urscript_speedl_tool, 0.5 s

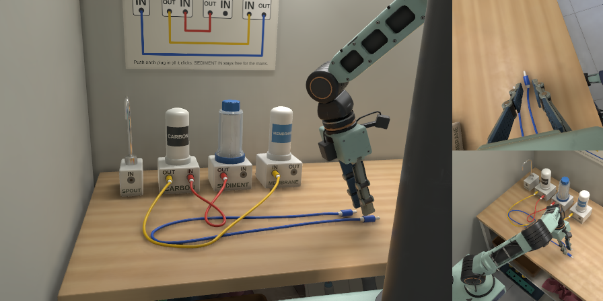R 302 330 774, 37 92 8, 19 1 -98, 27. Camera 382, 1 27 96, 100 -2 0

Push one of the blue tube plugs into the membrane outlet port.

speedl(in_tool([0.003, -0.003, 0.057, 0.00, -0.02, -0.02]), a=5)
rq_move(255)
